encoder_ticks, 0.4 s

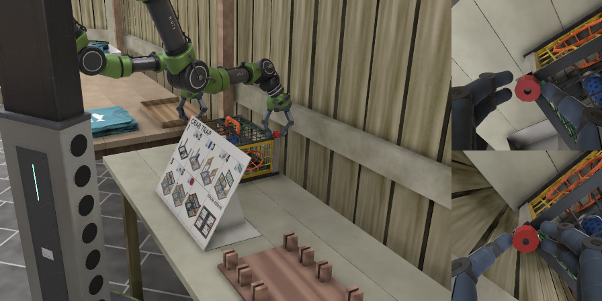R joints 16 17 72 -31 -66 -122, 574 -411 952, -2 4 -100, -39 92 4, 32, tips 0 -25 145, 12 24 147, -12 24 147. L joints -25 19 69 30 -63 126, 554 -53 953, -1 3 -100, 32 -95 -4, 33, tips 0 26 145, 12 -24 146, -12 -25 146. Torso joints 832. Base. Camera -1006 -1081 1582, 81 45 -38, 49 -87 0
2228,2241,2862,1691,1296,661,32,0,-25,145,12,24,147,-12,24,147,1760,2266,2827,2387,1336,3483,33,0,26,145,12,-24,146,-12,-25,146,832,0,0,2048

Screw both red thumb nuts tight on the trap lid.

2275,2199,2921,1959,1455,146,34,0,-25,145,12,24,146,-12,24,146,1722,2230,2878,2158,1465,3919,33,0,26,145,12,-25,146,-12,-24,146,832,0,0,2048
